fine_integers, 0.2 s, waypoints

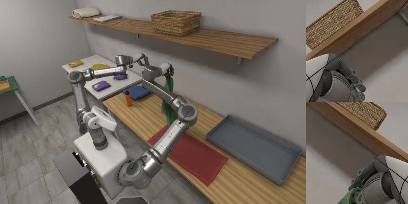R 699 93 578, 57 4 -82, 82 5 57, 0, tips 18 48 132, 27 59 135, 6 59 134, -11 54 132. L 733 360 578, 61 -10 -79, -78 12 -62, 0, tips 17 -42 133, 26 -57 136, 6 -56 135, -11 -55 132. Base. Camera -118 -634 1131, 53 61 -58, 70 -70 -9
69856,9293,57750,18188,19408,6148,0,1835,4821,13191,2717,5927,13524,599,5887,13443,-1090,5418,13164,73326,36039,57802,-17052,19980,-6901,0,1733,-4245,13280,2615,-5674,13605,626,-5577,13530,-1134,-5508,13160,0,0,0

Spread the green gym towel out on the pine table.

69869,9285,57764,18186,19412,6148,0,2109,7282,11930,2180,4175,12722,575,5096,13099,-1091,5412,13166,73320,36043,57805,-17051,19978,-6903,0,1722,-4100,13424,2622,-5630,13607,615,-5451,13545,-1133,-5515,13159,1,-5,-2
